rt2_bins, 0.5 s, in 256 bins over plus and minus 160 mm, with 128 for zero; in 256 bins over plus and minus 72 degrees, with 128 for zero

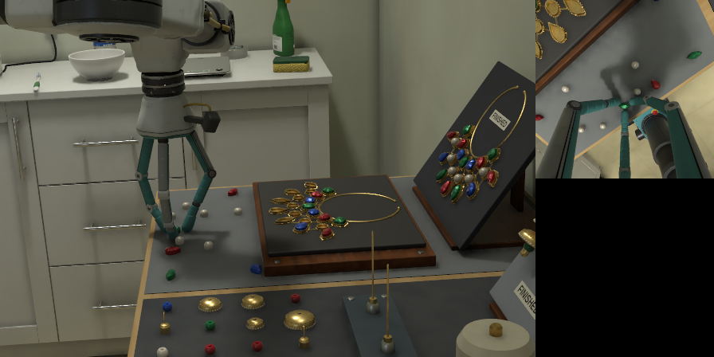R 401 -9 11, 0 0 -100, -90 -44 0, 20, tips 0 -16 199, 14 8 199, -14 8 199. Base. Camera 569 -1212 489, -2 95 -32, 100 1 -4

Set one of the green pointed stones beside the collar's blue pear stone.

0 128 128 128 128 128 128 240 128 132 128 125 126 128 131 127 128 128 128 128
